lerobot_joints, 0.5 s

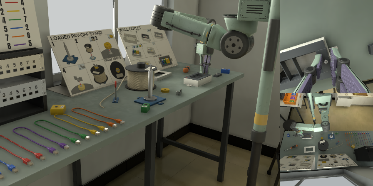R joints 8 104 95 113 80 80 -85, 431 -410 56, 0 0 -100, -56 -83 0, 16. Torso joints 618. Base. Camera 94 1282 464, 37 -88 -31, -92 -39 1
{"j1.pos": 7.6, "j2.pos": 103.5, "j3.pos": 95.3, "j4.pos": 112.5, "j5.pos": 79.6, "j6.pos": 80.2, "j7.pos": -84.6, "grip.pos": 13, "t1.pos": 618.4, "forward.pos": 0.0, "left.pos": 0.0, "turn_left.pos": 0.0}

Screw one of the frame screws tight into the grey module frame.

{"j1.pos": 7.0, "j2.pos": 108.4, "j3.pos": 98.2, "j4.pos": 113.7, "j5.pos": 76.0, "j6.pos": 75.6, "j7.pos": -152.7, "grip.pos": 13, "t1.pos": 617.5, "forward.pos": -0.2, "left.pos": 0.2, "turn_left.pos": 0.0}
